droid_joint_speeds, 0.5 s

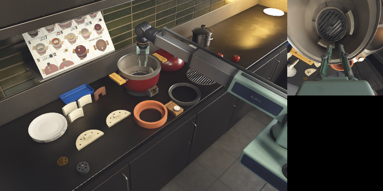R joints -9 99 195 195 -2 -96 50, 890 131 207, 5 -2 -100, -65 -76 -2, 20. Torso joints 715. Base. Camera -44 955 1028, 56 -50 -65, -67 -75 0

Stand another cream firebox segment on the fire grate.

[-0.28, 0.00, 0.014, 0.014, -0.06, 0.14, 0.73, 0.69, 0.000, 0.000, 0.000, 0.000]
